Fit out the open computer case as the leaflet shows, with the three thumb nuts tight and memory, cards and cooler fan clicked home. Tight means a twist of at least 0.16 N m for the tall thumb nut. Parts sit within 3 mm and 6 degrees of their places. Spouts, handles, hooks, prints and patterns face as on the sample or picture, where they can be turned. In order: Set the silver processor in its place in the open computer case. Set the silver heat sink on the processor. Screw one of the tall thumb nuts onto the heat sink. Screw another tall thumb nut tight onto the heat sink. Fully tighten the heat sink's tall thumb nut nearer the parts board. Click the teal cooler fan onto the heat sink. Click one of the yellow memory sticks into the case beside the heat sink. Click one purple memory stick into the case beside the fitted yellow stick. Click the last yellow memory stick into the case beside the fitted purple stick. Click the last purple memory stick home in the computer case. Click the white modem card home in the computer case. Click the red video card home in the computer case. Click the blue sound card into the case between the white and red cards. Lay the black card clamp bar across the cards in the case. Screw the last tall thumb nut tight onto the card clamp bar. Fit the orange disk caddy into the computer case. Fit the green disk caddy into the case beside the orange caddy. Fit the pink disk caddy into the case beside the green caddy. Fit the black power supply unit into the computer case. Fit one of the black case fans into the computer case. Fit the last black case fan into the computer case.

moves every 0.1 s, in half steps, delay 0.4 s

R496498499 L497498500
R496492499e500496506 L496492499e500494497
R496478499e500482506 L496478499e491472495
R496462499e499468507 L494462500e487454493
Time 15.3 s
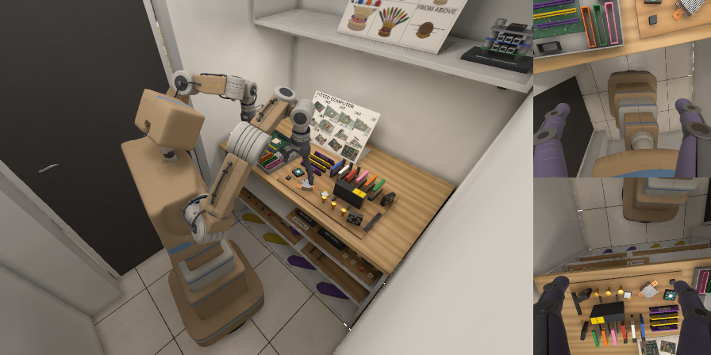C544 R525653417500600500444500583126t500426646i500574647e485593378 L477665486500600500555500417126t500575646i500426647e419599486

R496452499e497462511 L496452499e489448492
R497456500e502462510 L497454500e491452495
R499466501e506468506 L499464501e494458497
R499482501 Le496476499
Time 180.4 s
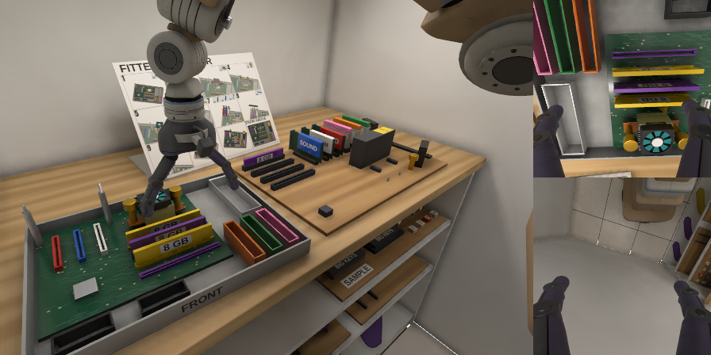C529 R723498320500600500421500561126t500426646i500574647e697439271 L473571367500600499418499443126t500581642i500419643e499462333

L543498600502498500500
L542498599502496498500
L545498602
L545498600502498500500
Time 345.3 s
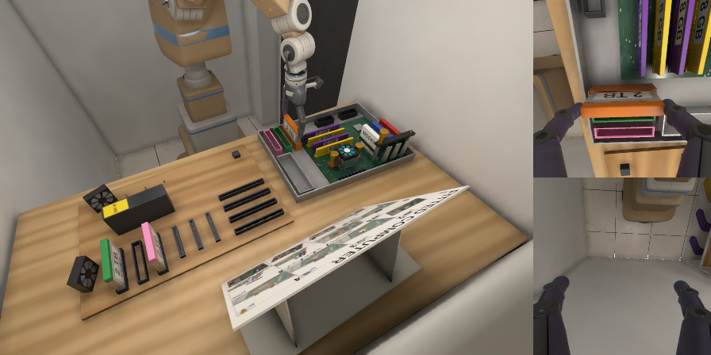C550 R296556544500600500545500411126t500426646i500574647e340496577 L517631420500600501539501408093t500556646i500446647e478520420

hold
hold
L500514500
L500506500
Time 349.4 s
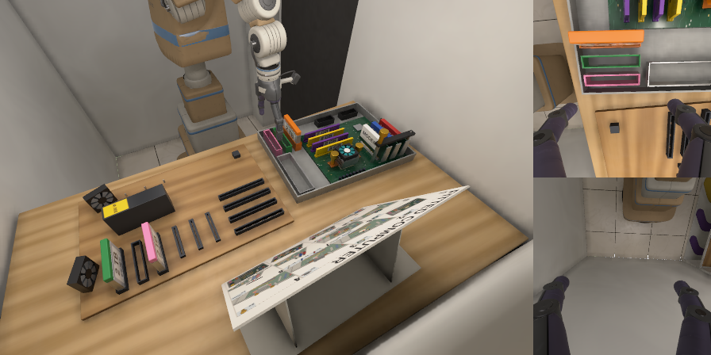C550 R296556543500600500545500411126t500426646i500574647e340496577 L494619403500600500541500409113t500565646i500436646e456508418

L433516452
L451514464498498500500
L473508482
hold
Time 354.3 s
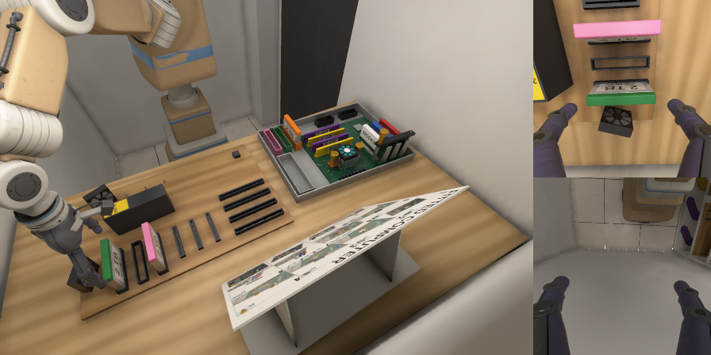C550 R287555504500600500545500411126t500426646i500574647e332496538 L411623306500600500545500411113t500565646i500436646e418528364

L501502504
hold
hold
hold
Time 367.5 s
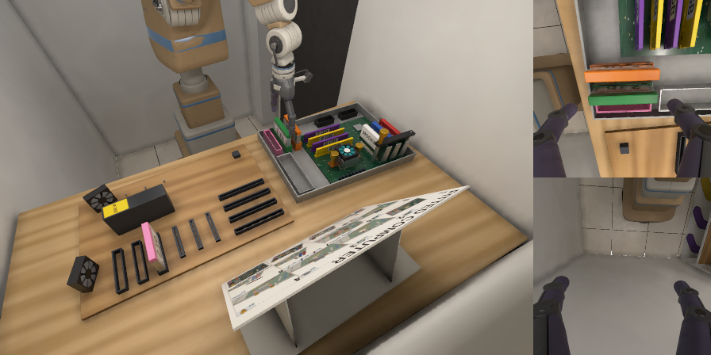C550 R294555531500600500546500411126t500426646i500574647e337496565 L508624416500600500539500408113t500565646i500436646e472510414

B509512498
B515521496
B516522496
B511514497
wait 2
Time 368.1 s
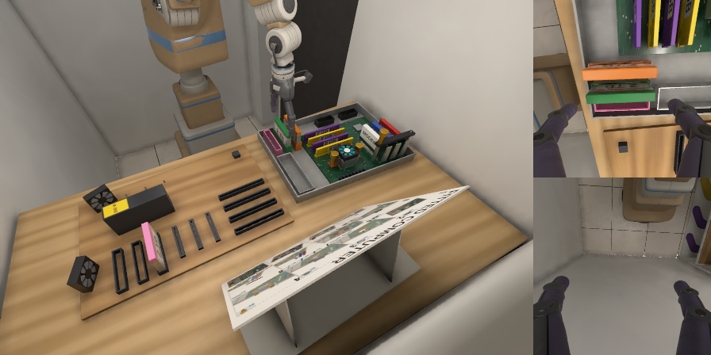C550 R293555529500600500545500411126t500426646i500574647e337496559 L507623413500600500539500408113t500565646i500436646e470510408

hold
hold
hold
hold
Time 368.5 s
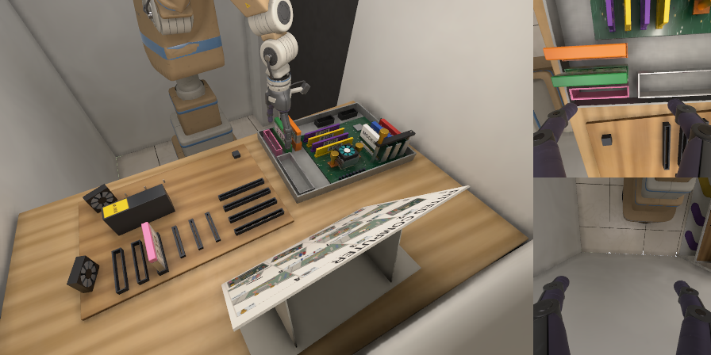C550 R292555522500600501545500411126t500426646i500574647e336496556 L505624405500600501538500408113t500565646i500436646e469510403

hold
hold
hold
L498496499
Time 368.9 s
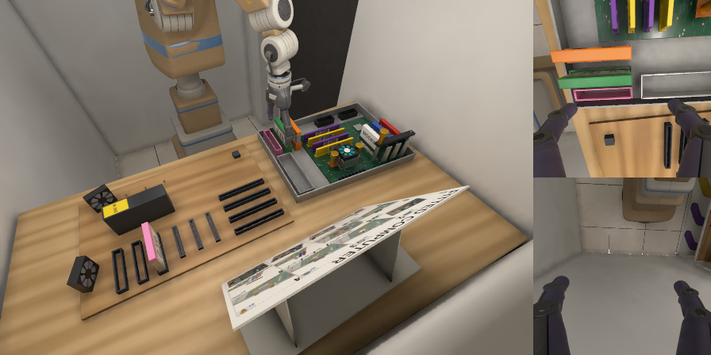C550 R292556522500600500545500411126t500426646i500574647e336496555 L505624405500600500538500408113t500565646i500436646e469510403

L483492479
L464488459
L447484441500498500500
L437480426
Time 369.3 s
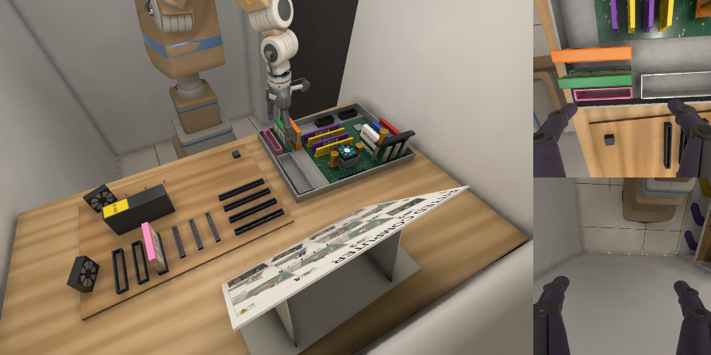C550 R292555522500600500545500411126t500426646i500574647e336496555 L505624405500600500538500408113t500565646i500436646e469510403

L434482421498498500500
L432486422498498500500
L434490421
L432492420500498502500
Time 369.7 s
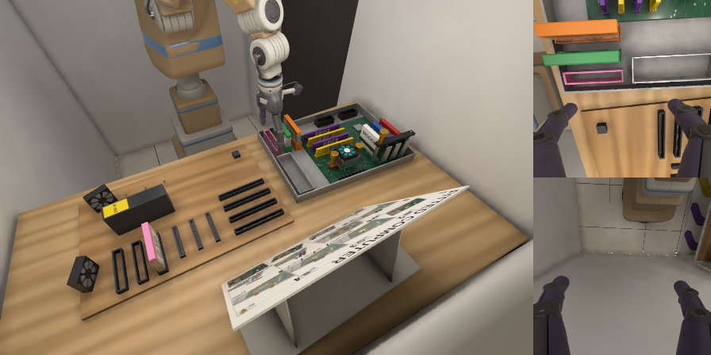C550 R292556522500600500545500411126t500426646i500574647e336496555 L496621394500600501539500408113t500565646i500436646e459506400

L432494420499496502500
L432496420
L432496422498498500500e470516478
L432496422e470520476
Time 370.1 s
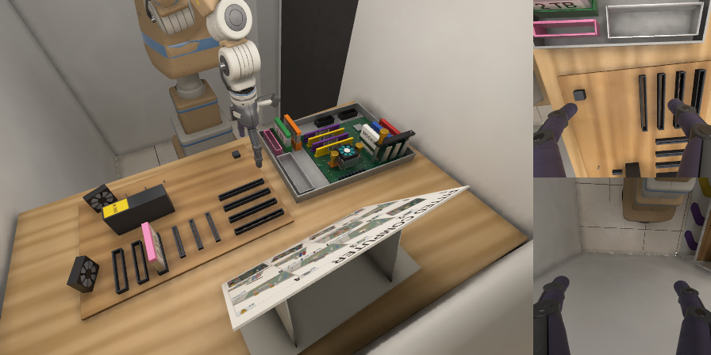C550 R292555522500600500545500411126t500426646i500574647e336496556 L481619376501600501540500408113t500565646i500436646e449505398

L430496420e476524475
L432496422498498500500
L432496420
L434496421499498502500
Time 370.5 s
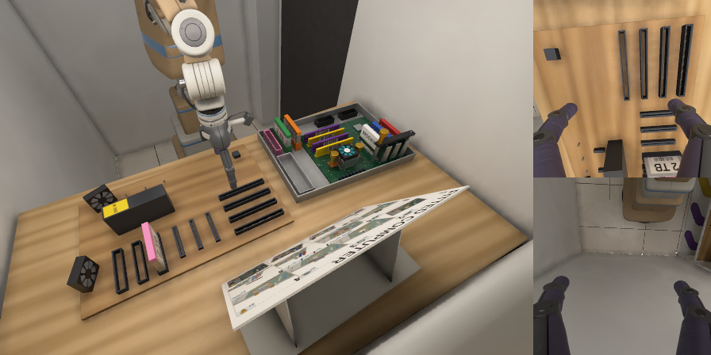C550 R292555522500600500545500411126t500426646i500574647e336496556 L466619358500600501542500409113t500565646i500436646e443508394

L432494420499498502500
L432496422498498500500
L434502423498498500500
L438510428498498500500
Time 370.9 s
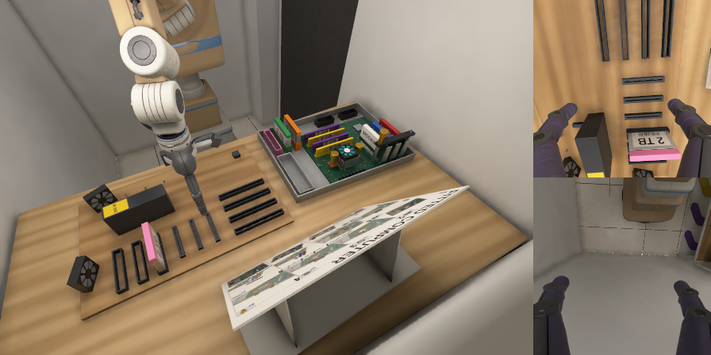C550 R292555522500600500545500411126t500426646i500574647e336496556 L451619340501600501543500410113t500565646i500436646e439515388

L457516449
L477518471
L489510488
hold
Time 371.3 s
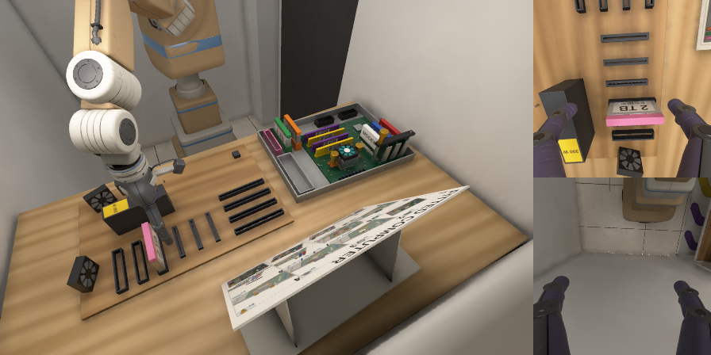C550 R292555522500600500545500411126t500426646i500574647e336496556 L436619323500600501545501411113t500565646i500436646e434528380

hold
hold
L503508505498498500500
L504520509
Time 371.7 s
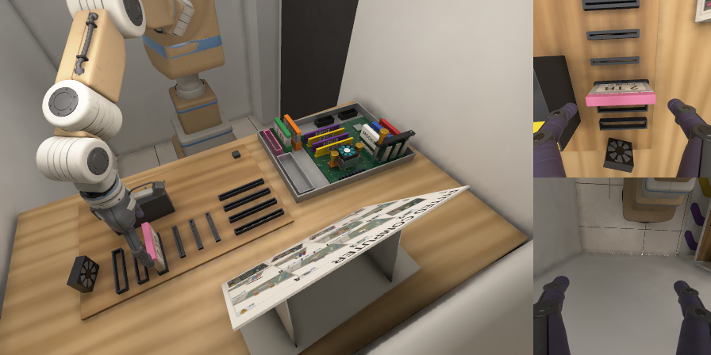C550 R292555522500600500545500411126t500426646i500574647e336496556 L431623316500600501545500411113t500565646i500436646e433535378

L504526507
L501524506
L501512504
hold
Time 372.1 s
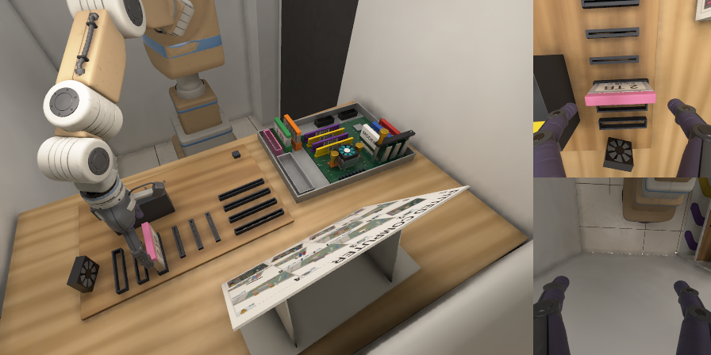C550 R292555522500600500545500411126t500426646i500574647e336496556 L431625317500600500546500411113t500565646i500436646e433535378

hold
hold
hold
hold
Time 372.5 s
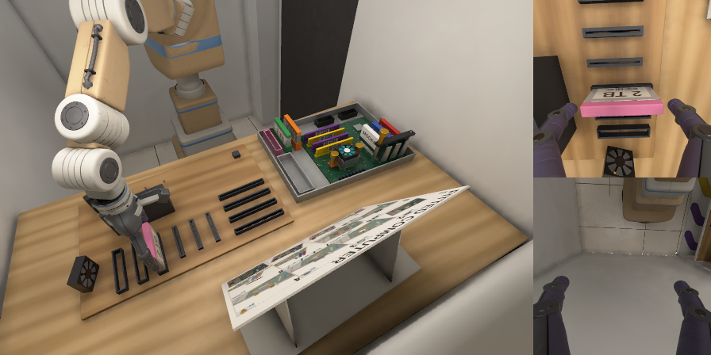C550 R292555522500600500545500411126t500426646i500574647e336496556 L431629317500600500546500411113t500565646i500436646e433537377

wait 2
Lt500494500i500505500
L501494504
Li500505500
Lt500498500i500506500
Li500506500
Lt500503500i500506500
Lt500498500i500507501
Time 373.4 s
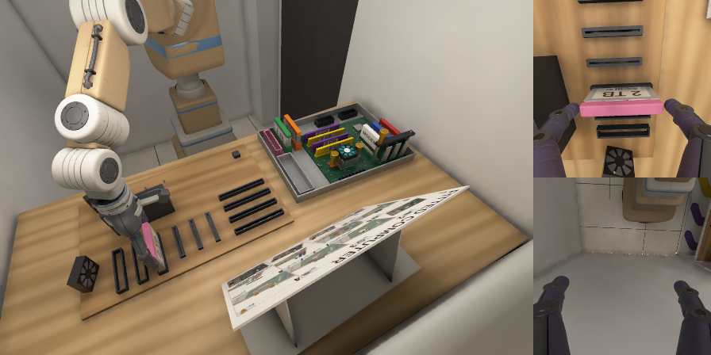C550 R292555522500600500545500411126t500426646i500574647e336496556 L431629317500600500546500411103t500560646i500440646e433537377

Lt500485501i500525500
Lt500469499i500546494
Lt500460496i500559486
L503488503
L503472503t500458494i500561483
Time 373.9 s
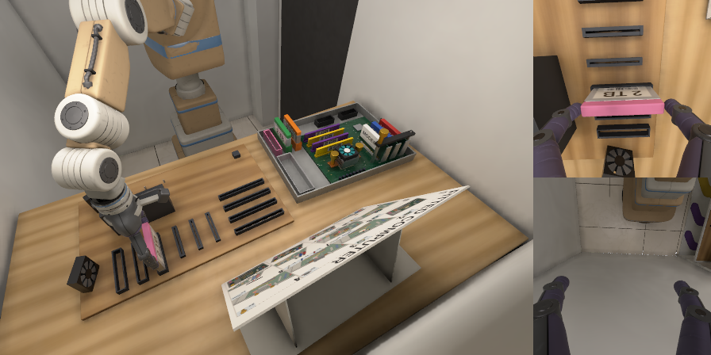C550 R292555522500600500545500411126t500426646i500574647e336496556 L431629317500600500546500411098t500559646i500445646e433537377

L510456514
L525444537
L542448564t500459494
L557466583500502500500e513426538
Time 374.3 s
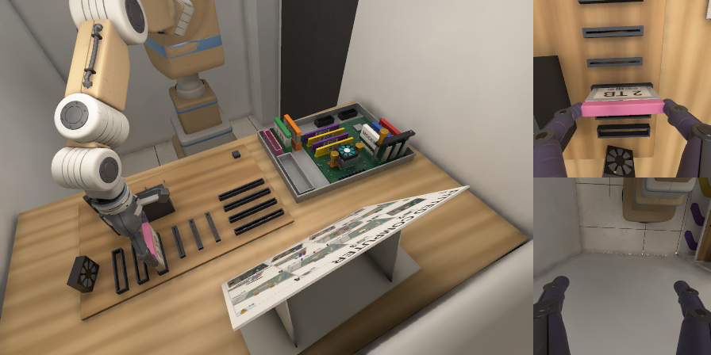C550 R292555522500600500545500411126t500426646i500574647e336496556 L431628317500600500546500411093t500556647i500446647e433536378

L565482591e513438536
L565490593502502500500e514448534
L562492590e516458531
L567494593502502500500e516464531
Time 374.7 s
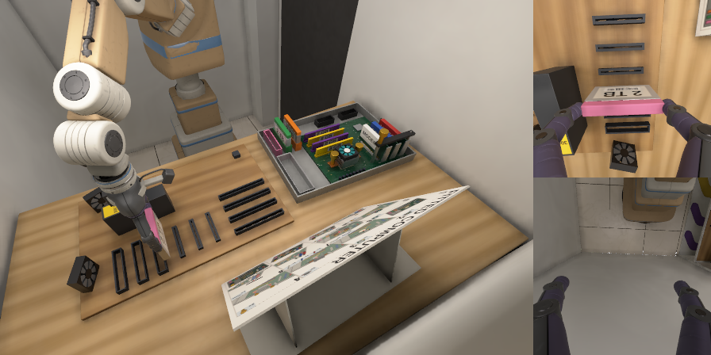C550 R292555522500600500545500411126t500426646i500574647e336496556 L438619326500600499546499411093t500556646i500446647e436520385

L567494593
L565492593502502500500
L565492591
L565494591501502498500
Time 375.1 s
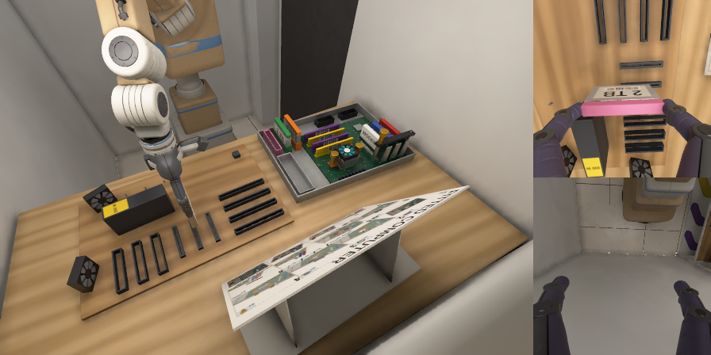C550 R292555522500600500545500411126t500426646i500574647e336496556 L452617345499600499544499410093t500556646i500446647e440509393

L565494591e517486519
L567494593502502500500e521488518
L567494593
L565494592500502500500e523498509
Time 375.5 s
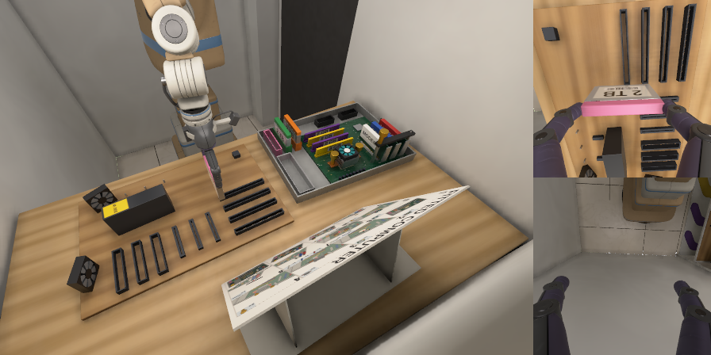C550 R292555522500600500545500411126t500426646i500574647e336496556 L466617365499600499543499410093t500556646i500446647e445503399

L565494593e512512489
L565494591501502498500e512526474
L566496587e528528479
L564502588e552524496
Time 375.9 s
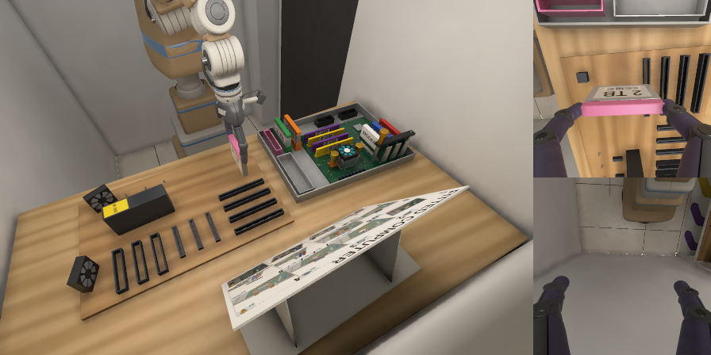C550 R292555522500600500545500411126t500426646i500574647e336496556 L480616385499600499542500409093t500556646i500446647e450501403

L555510575502502500500e557520507
L537518553e547520505
L520516530
L507506513
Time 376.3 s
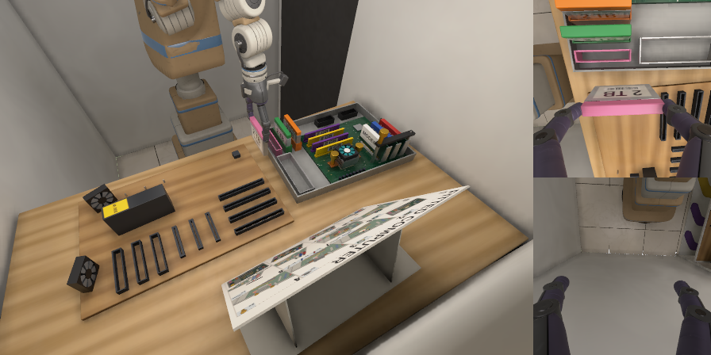C550 R292556522500600500545500411126t500426646i500574647e336496556 L494616404500600499541499409093t500556646i500446647e457506400

hold
hold
hold
hold
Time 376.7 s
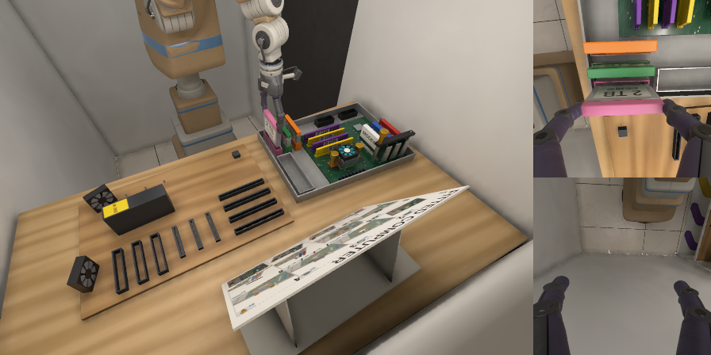C550 R292555522500600500545500411126t500426646i500574647e336496555 L501620413500600500540500408093t500556646i500446647e465509401

L502496501
hold
L502498501
hold
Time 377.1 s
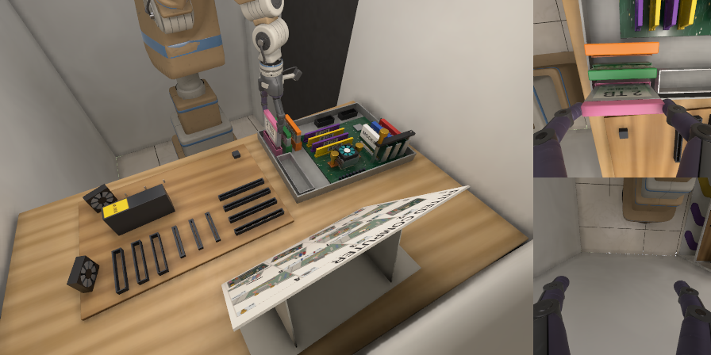C550 R292556522500600500545500411126t500426646i500574647e336496555 L501620413500600500540500408093t500556646i500446647e464509401

hold
hold
L499502502498500500500
L497508503
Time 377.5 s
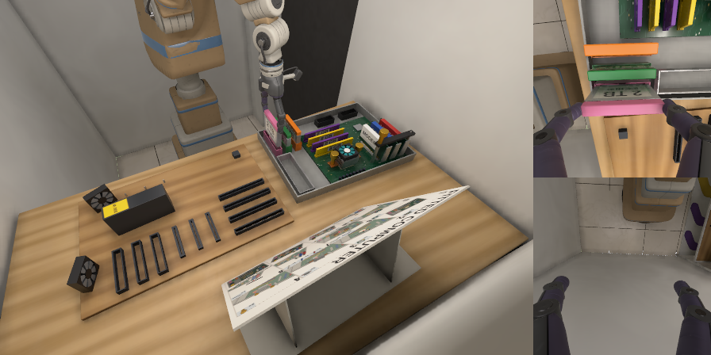C550 R292556522500600500545500411126t500426646i500574647e336496555 L501620413500600500540500408093t500556646i500446647e465509401

L499512502498502500500
L500514502
L501518504
L499522504
L500526502
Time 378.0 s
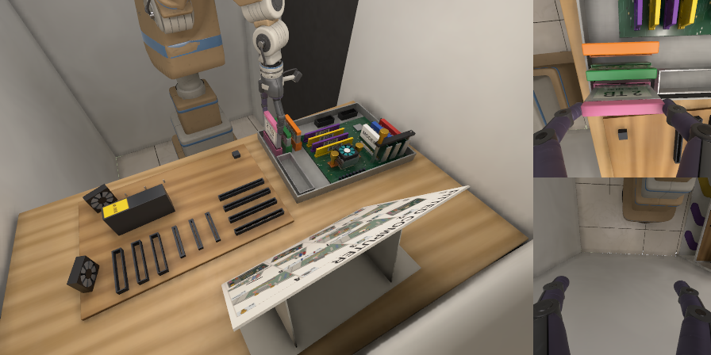C550 R292556522500600500545500411126t500426646i500574647e336496555 L500622413500600499540499408093t500556646i500446647e466510401

L500530502
L500526502
L500522502
L499520502
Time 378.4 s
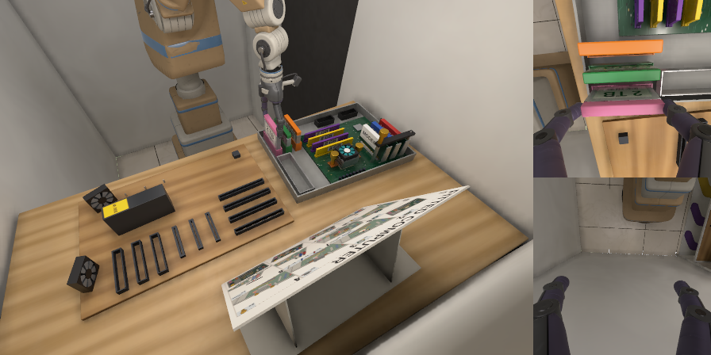C550 R292556522500600500545500411126t500426646i500574647e336496555 L500626413500600499539499408093t500556646i500446646e469513400

L499520502
L500520502
L500524502
L500524502
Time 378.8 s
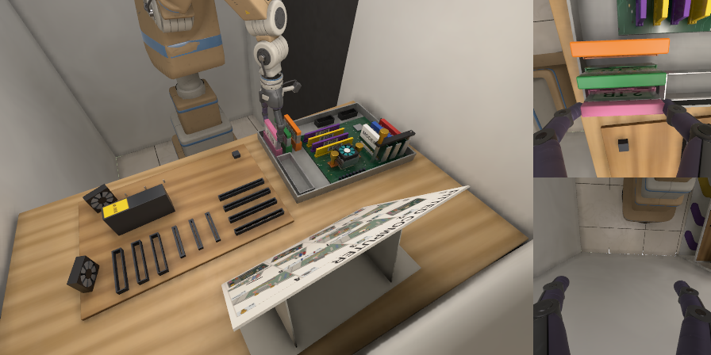C550 R292556522500600500545500411126t500426646i500574647e336496555 L500630413500600499539499408093t500556646i500446646e471516399

L500522500
hold
hold
L500506500
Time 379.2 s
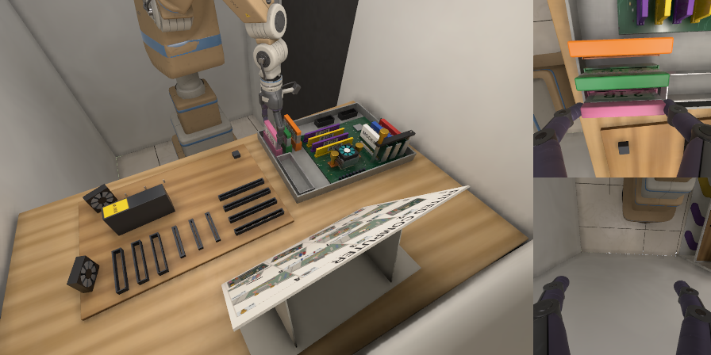C550 R292556523500600500545500411126t500426646i500574647e336496556 L500631413501600499539499408093t500557646i500447646e472517398

L500494500
L500494500
hold
hold
Lt500468498i500547491
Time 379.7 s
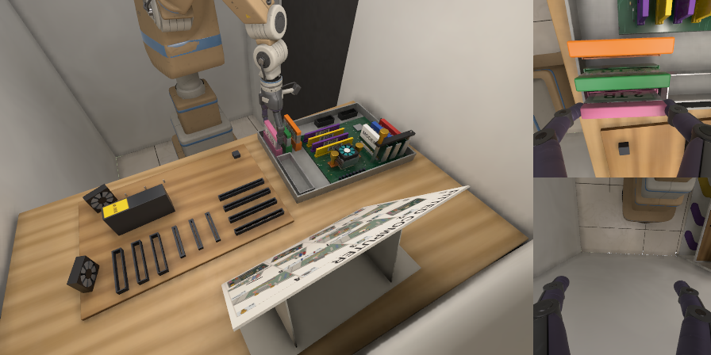C550 R292556522500600500545500411126t500426646i500574647e336496555 L500631413500600499539499408093t500557646i500447646e471516399

Lt500489501i500517500
Lt500501500i500499500
Lt500503500i500497500
Lt500505499i500496500
